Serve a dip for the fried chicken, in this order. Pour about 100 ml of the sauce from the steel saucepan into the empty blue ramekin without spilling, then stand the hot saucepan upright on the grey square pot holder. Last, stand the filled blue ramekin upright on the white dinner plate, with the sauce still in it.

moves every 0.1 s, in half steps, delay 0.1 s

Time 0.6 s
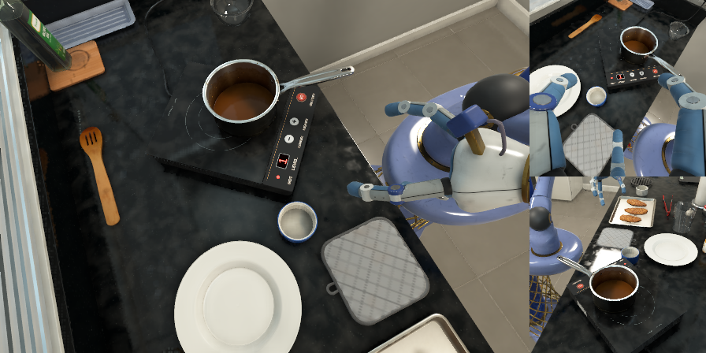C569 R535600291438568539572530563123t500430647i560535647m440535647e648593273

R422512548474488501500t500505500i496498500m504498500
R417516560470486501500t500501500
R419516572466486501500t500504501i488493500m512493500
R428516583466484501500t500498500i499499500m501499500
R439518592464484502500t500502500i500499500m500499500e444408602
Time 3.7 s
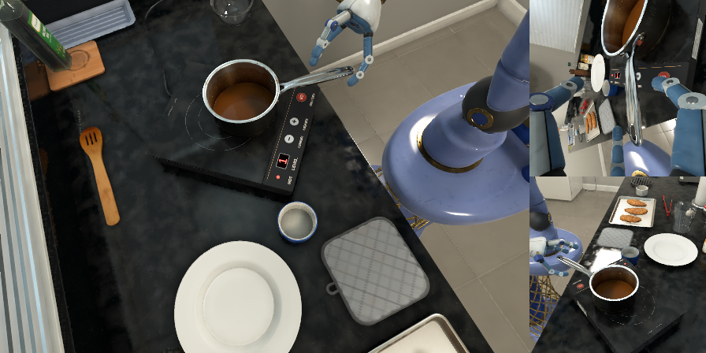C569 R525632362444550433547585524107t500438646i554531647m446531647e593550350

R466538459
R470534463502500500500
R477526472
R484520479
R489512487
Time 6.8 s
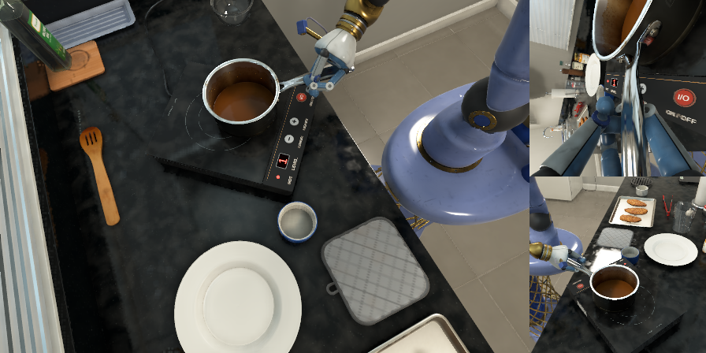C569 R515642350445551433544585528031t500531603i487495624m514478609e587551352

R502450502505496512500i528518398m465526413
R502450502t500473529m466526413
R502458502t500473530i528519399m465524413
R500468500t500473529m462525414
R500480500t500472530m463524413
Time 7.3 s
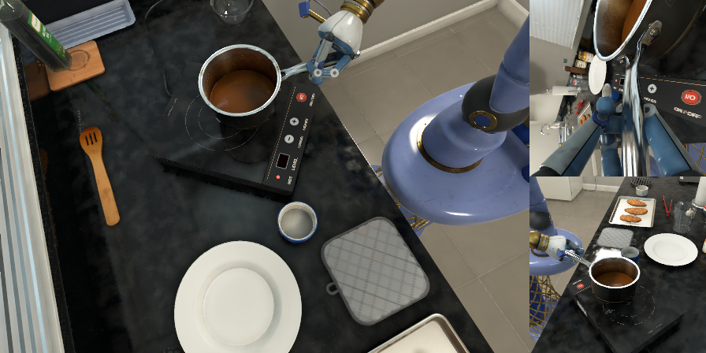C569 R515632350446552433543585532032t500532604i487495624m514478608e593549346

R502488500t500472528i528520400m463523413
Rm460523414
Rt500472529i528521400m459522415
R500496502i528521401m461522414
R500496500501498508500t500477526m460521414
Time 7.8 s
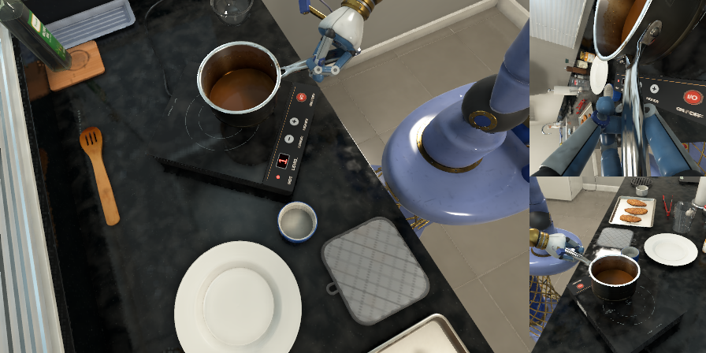C569 R515630350446551433542585531032t500532604i487494624m514478608e594549345

R498496498501496510500t500471528m459522415
R493496495503492510500t500477525i528522401m460522415
R491496493503488512500t500477525i528523402m461520415
R489496491503482512500t500478525m459521416
R485496487503478512500t500478525m461521415
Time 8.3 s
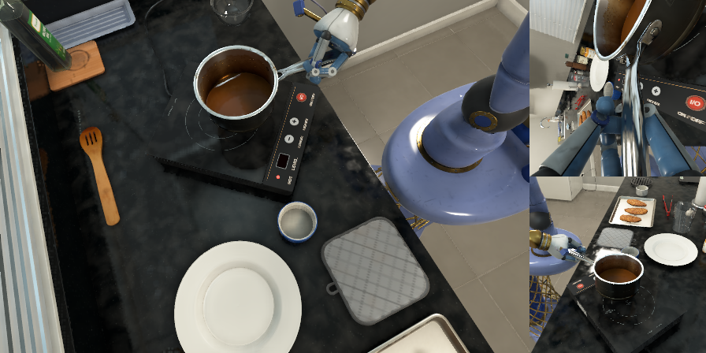C569 R514631349451552430539585535032t500531603i487494624m514478608e592549347

R480498484503474512500i528523403m461520416
R476498480505470514500i528524403m458521416e472512527
R474498480506468516500m460521416
R476498480504468516500m459520416
R474498478503468514500i527525403m457521416
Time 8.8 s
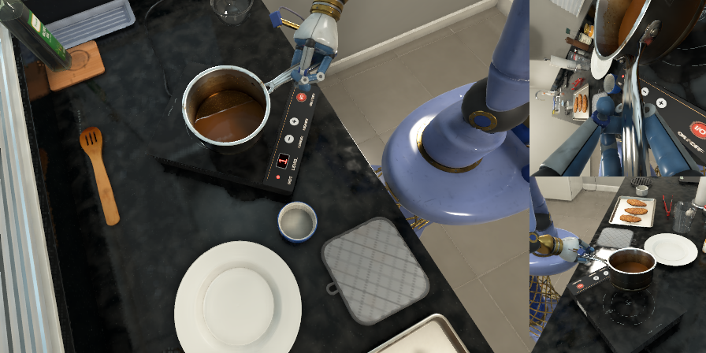C569 R508631344468554422524584548031t500531602i487494624m514478608e584552353

R474498478503468514500t500478526i527524403m459522416
R474498480503468514500i527525403m459520416
R476498478501468514500i527525404m458521417
R474498478501468514500t500479526m460521416
R474496478501468514500t500479525m460519416
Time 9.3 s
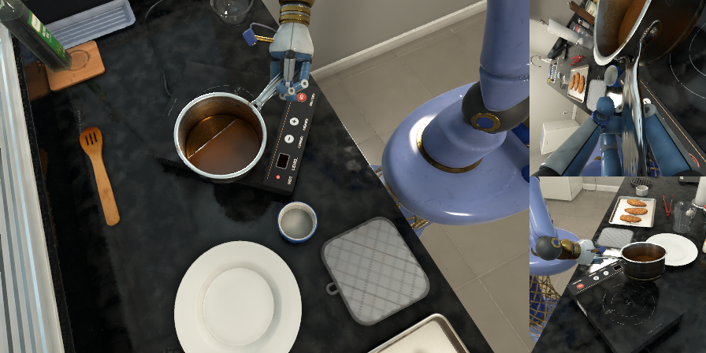C569 R502632338491557418505582556032t500531603i487494624m514478608e573557357

R474498478501468514500t500479525i527526404m459520417
R476498478499468514500t500474528i527525404
R476500478499470514500t500476527m461519416
R478502478500472516500i527526404m461518417
R482506482500472518500t500476526i527525404m460519417
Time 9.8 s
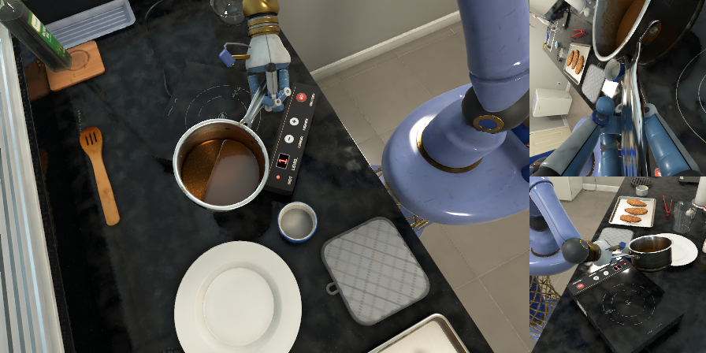C569 R495633332511561421483579559032t500532604i487494624m514478608e562564358

R484506481500474522500m462519417
R486508483498476524500t500477526i527526404m462518417
R490510483499480526500t500480526i527525404m461519417
R493512487499482526500t500481526m463519417
R497514488497482526500m463517417
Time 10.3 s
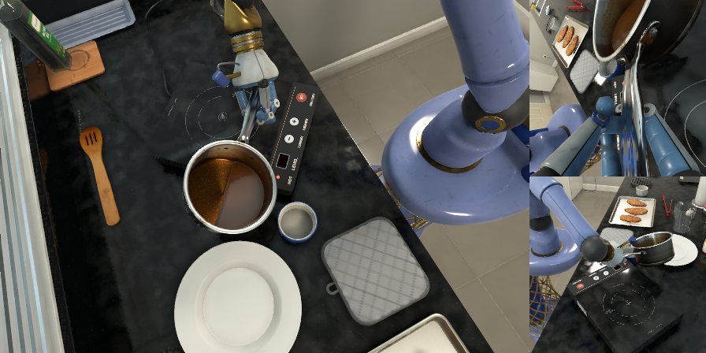C569 R492637327518568429457571556031t500531602i487494624m514478608e556567357

R499514488497484526500m461518418
R501514490497486526500m463518417
R503514492495488527500m464517417
R505516493495488527500m462518418
R508514495494490525500t500480525m464518417
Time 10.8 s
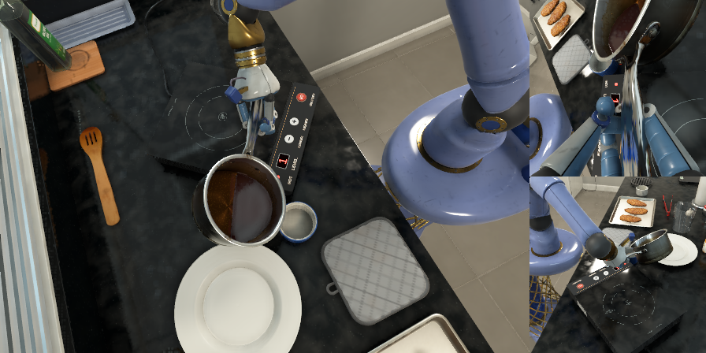C569 R491643324514573433437558551032t500532603i487494624m514478608e557566355

R510512497494492521500m465517417
R508510499494494519500t500481524m463518418
R506506499492496517500t500477526m465518417
R504502498491496513500t500479524m465517417
R504500500493498509500t500477527m464518417
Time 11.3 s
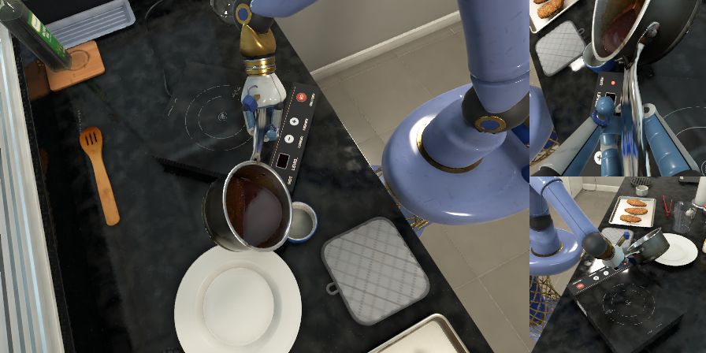C569 R493647323507576435426547547032t500532604i487494624m514478608e561563354

R502500500493498507500t500481523i527526404m463518418
Rt500481523i527525404m466517417
hold
Rt500477527i527526404m464518418
R502494502t500477528i527525404m466517417
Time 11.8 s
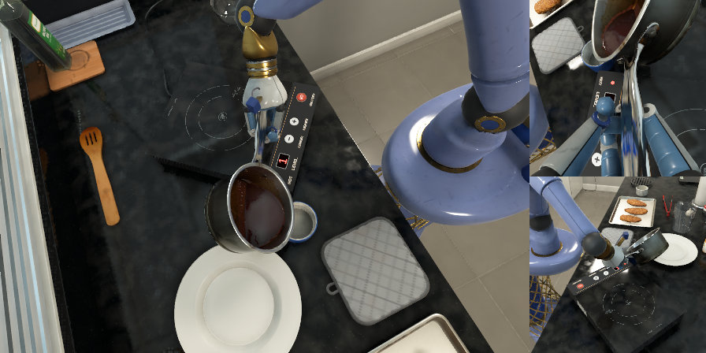C569 R493648323506576435424545546032t500532603i487494624m514478608e561562354

Rt500477527m466516417
Rt500477528m464518418
Rt500477527m466517417
Rt500477528
Rt500477527m465518418
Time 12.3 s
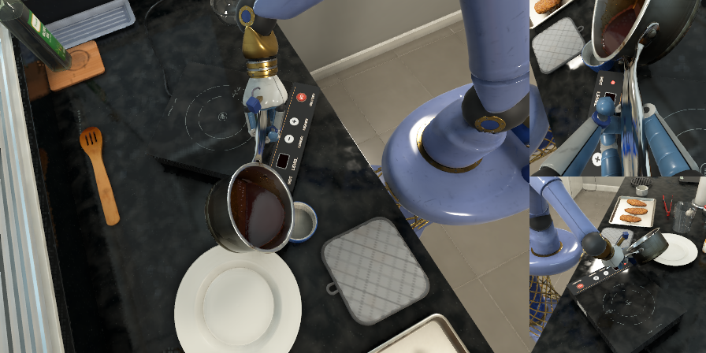C569 R493648323506576435424545546032t500532604i487494624m514478608e561562354

Rt500477528m467518417
Rt500477526m467517417
Rt500481524m465518417
Rt500477526m467518417
Rm467517417
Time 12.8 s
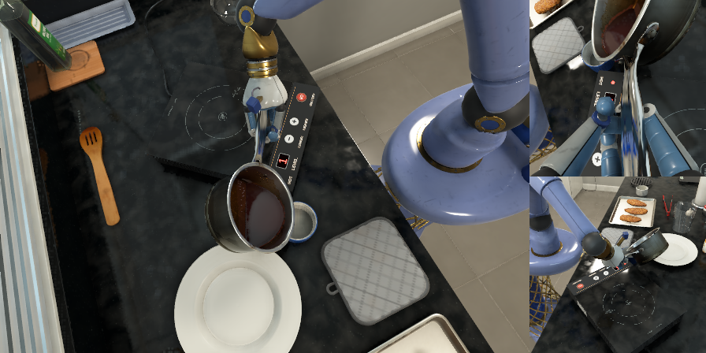C569 R493648323506576435424545546032t500532605i487494624m514478608e561562354

Rm465518417
Rm467518417
Rm467517417
Rm466518417
Rm465518417
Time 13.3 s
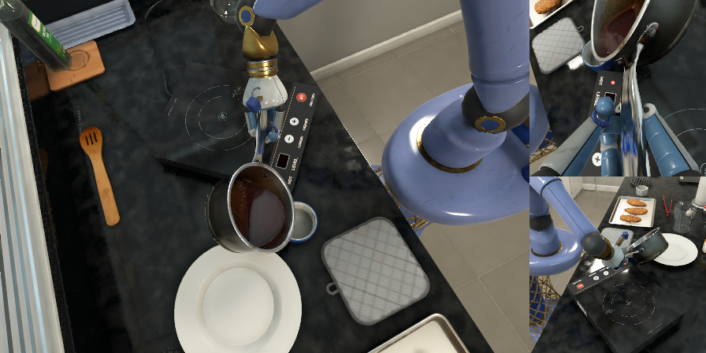C569 R493648323506576435424545546032t500532604i487494624m514478608e561562354

Rt500481524m468517417
Rt500481525m468516417
Rm466517417
Rm467517417
Rm468516417
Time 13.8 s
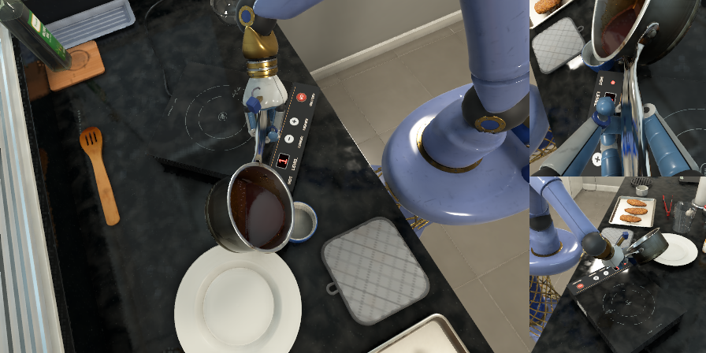C569 R493648323506576435424545546032t500532603i487494624m514478608e561562354

Rm466518417
Rt500480525m468517417
Rm468516417
Rt500481524m466518417
Rm468517417
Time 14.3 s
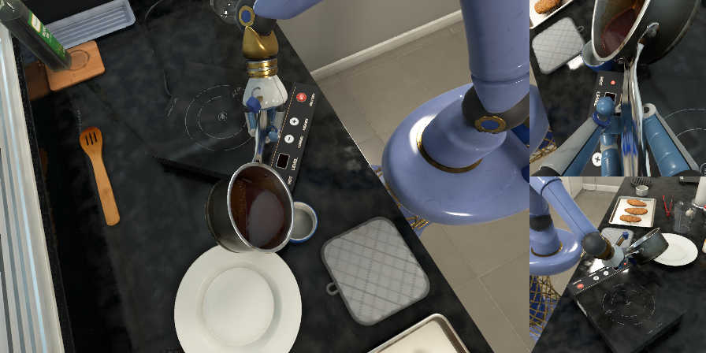C569 R493648323506576435424545546032t500532604i487494624m514478608e561562354

R502494500490502505500t500479524
R502494500491502509500t500476526m466518417
R504494500489502511500m468518417
R506494499489502513500m468517417
R508494499487504515500t500477526m466518417
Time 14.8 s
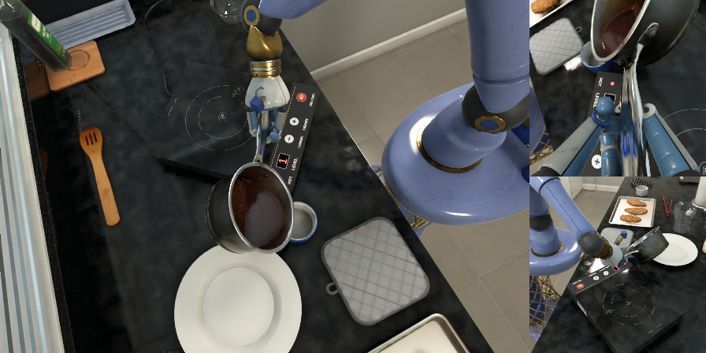C569 R494647322502575434423543547032t500532605i487494624m514478608e563561354

R508494497488504517500m468518416
R508494497488502517500t500477528m468517417
R506496499489502515500m466518417
R508496499489502515500t500477527m468518416
R506496501491502513500t500477528m468517417
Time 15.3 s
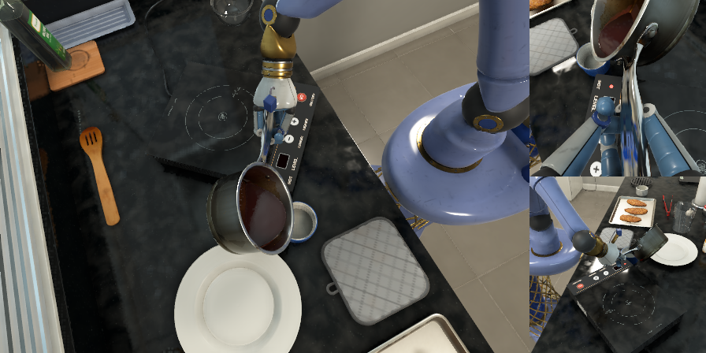C569 R495648321491573433419534548032t500532604i487494624m514478608e568558354

R506494501491502513500t500477527m467518417
R506496501491500511500m466518417
R506496501491500511500m469517416
R504496502491500511500t500477528m468516417
R504496500491500513500t500477527m466518417
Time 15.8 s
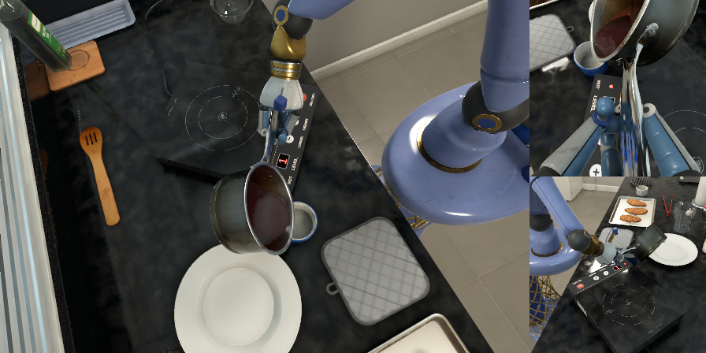C569 R496648321484572432417527549032t500532604i487494624m514478608e572556353

R506496501491500513500t500481524m468518416
R506496501493500511500t500477526m468516417
R506496501493498511500t500479525m466518417
R504496502491500511500t500477526m468518416
R506496501491500511500m468517417
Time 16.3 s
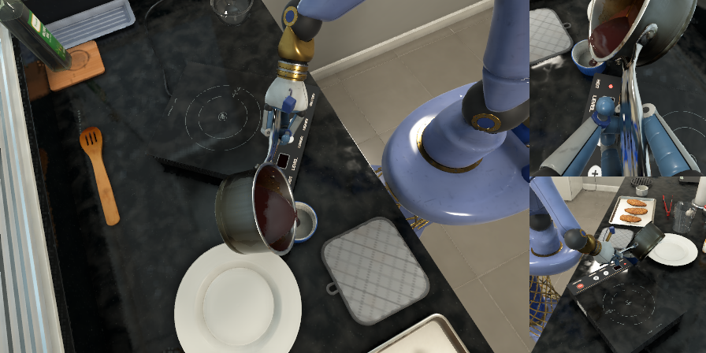C569 R497648321479571433415520548033t500532606i487494624m514478608e575555352

R506496501491500511500m466518417
R504496502491500511500m468518416
R504496502493500509500m468517416
R504494500493500509500m466518417
R504496500m468518416
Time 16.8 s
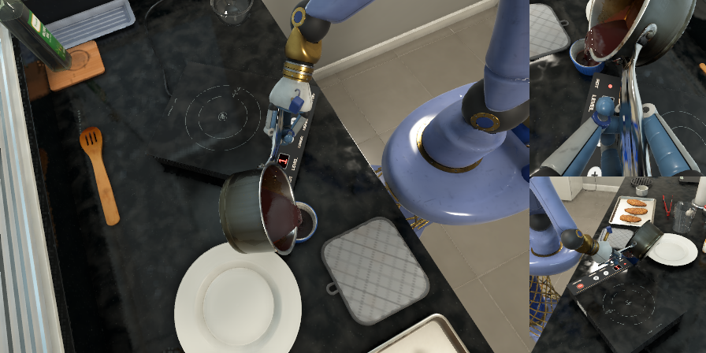C569 R498648321474569433414515548032t500532604i487494624m514478607e577554352

Rt500477528m469517416
Rt500477527m467518417
Rm468518416
Rm469517416
Rt500477528m467518417
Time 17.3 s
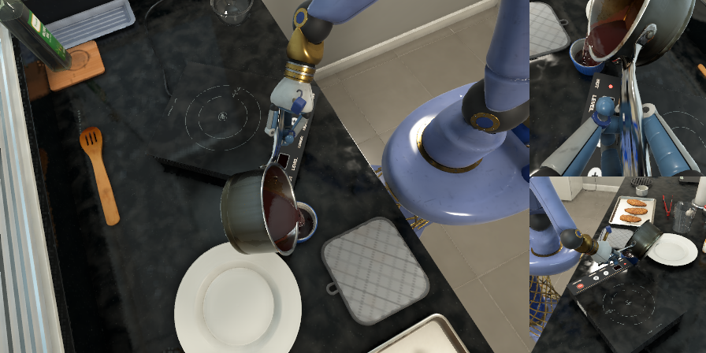C569 R498648321473569433414514548032t500532604i487494624m514478607e577554352

Rt500477526m466518417
Rt500477526m469517416
Rt500478525
Rt500481524m466518417
Rt500476527m468518416
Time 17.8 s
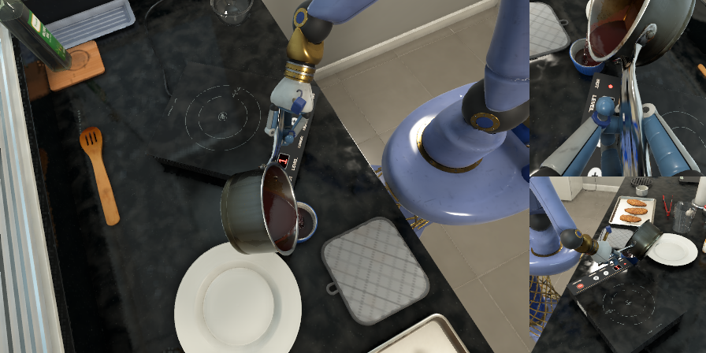C569 R498648321473569433414514548032t500532605i487494624m514478607e577554352

Rt500480523m469517416
Rt500480523m466518417
Rm468518416
Rm468517416
Rm466518417
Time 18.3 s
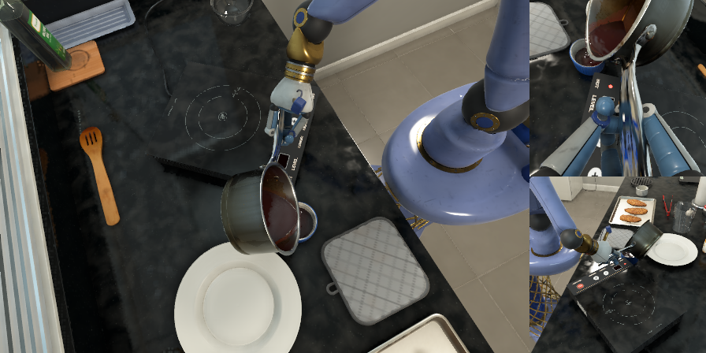C569 R498648321473569433414514548032t500532605i487494624m514478607e577554352

Rt500477527m468518416
Rm468517417
Rt500477528m467518417
Rt500477527m468518416
Rm469517417
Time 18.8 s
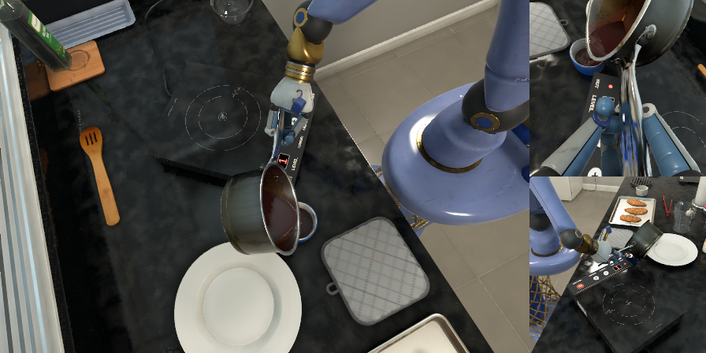C569 R498648321473569433414514548032t500532605i487494624m514478607e577554352

Rm467518417
Rt500477528m468518416
Rt500477526m469517416
Rt500481524m467518417
Rt500477525
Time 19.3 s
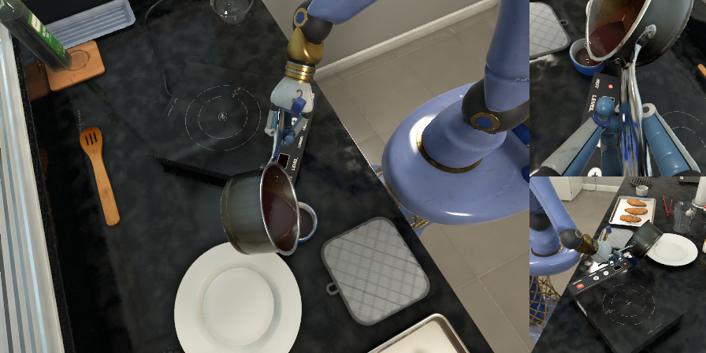C569 R498648321473569433414514548032t500532605i487494624m514478607e577554352

Rt500477527m469517416
Rt500478525
Rt500477525m467518417
Rm468518416
Rm469517416
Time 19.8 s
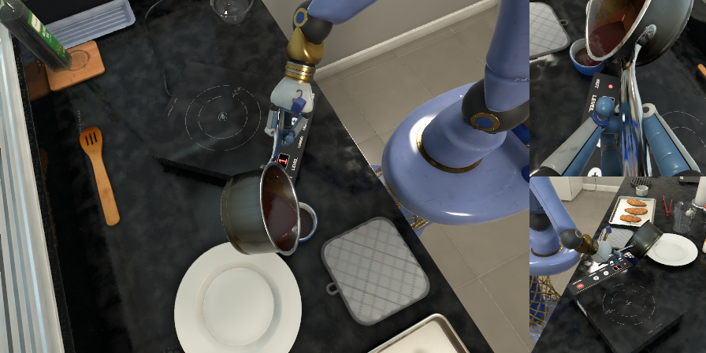C569 R498648321473569433414514548033t500532606i487493624m514478607e577554352

Rm466518417
Rm468518416
Rm469517417
Rm467518417
Rt500477528m468518416
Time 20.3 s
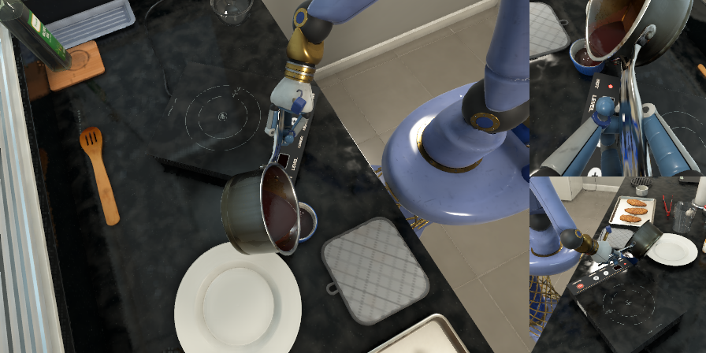C569 R498648321473569433414514548032t500532604i487494624m514478607e577554352

Rt500478527m469517416
Rt500477528m467518417
Rt500477527
Rm469517416
Rt500481524
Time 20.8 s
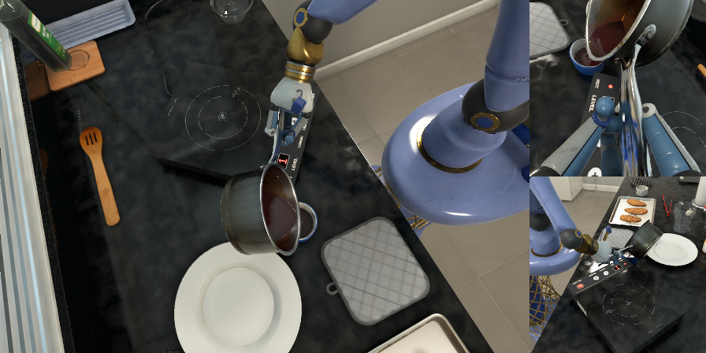C569 R498648321473569433414514548032t500532605i487493624m514478607e577554352

Rt500478525m466518417
Rt500481524m468518416
Rt500477526m468517417
Rm466518417
Rm468518416
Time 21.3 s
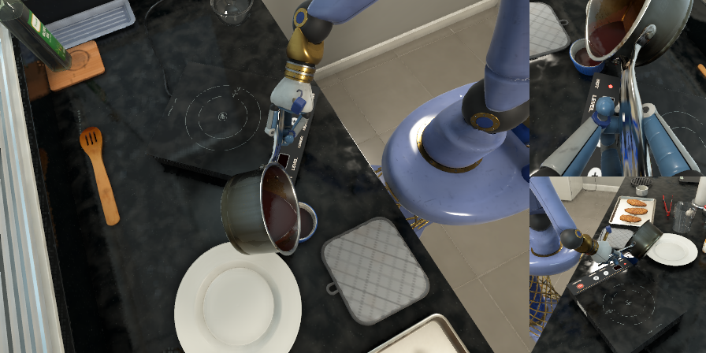C569 R498648321473569433414514548033t500532606i487493624m514478607e577554352

Rm468517416
Rm467518417
Rm468518416
Rm469517416
Rt500481524m468517417
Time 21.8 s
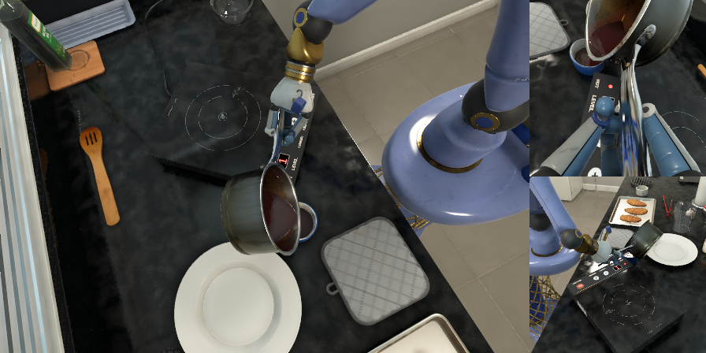C569 R498648321473569433414514548032t500532604i487493624m514478607e577554352

Rt500481525m467518417
Rm468518417
Rm469516417
Rt500480525m466518417
Rm468518417
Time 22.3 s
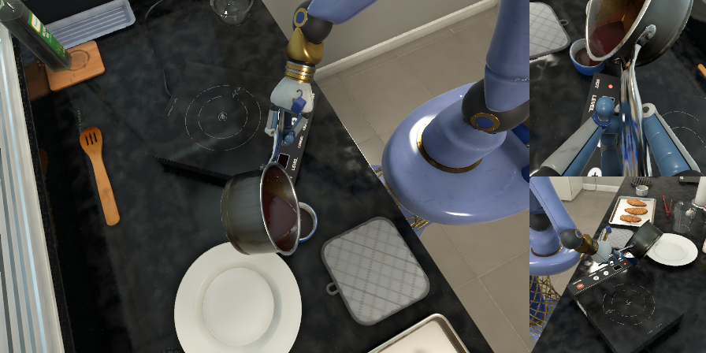C569 R498648321473569433414514548032t500532605i487493624m514478607e577554352

Rm468517417
Rt500477526m466518417
Rt500480524m468518417
Rt500478526m468517417
Rm467518417
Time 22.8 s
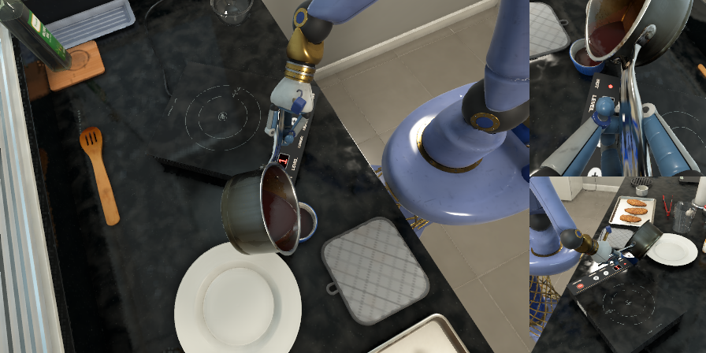C569 R498648321473569433414514548033t500533606i487493624m514478607e577554352

Rt500477525m468518417
Rm469517417
Rm467518417
Rm466518417
Rm469517416
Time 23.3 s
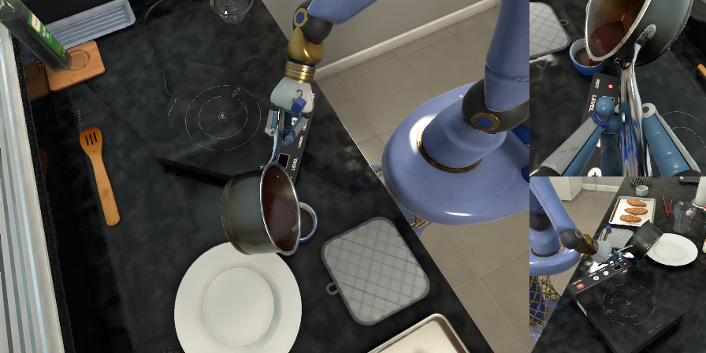C569 R498648321473569433414514548032t500532605i487493624m514478607e577554352

Rt500481524m468517417
Rt500481525m467518417
Rm468518417
Rm468517417
Rm466518417
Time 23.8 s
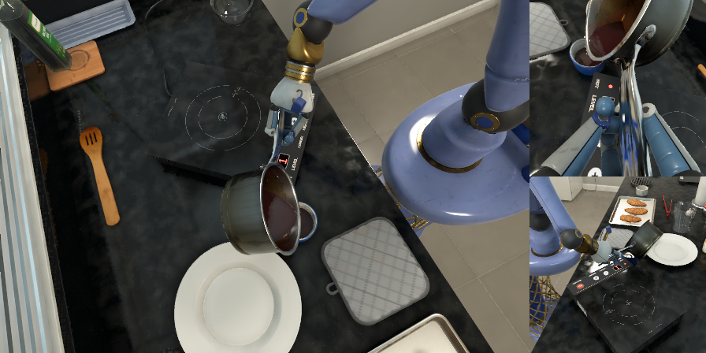C569 R498648321473569433414514548032t500532605i487493624m514478607e577554352

Rm468518417
Rt500480525m468517417
Rt500477527m467518417
Rt500477525m468518417
Rt500475526m469517417
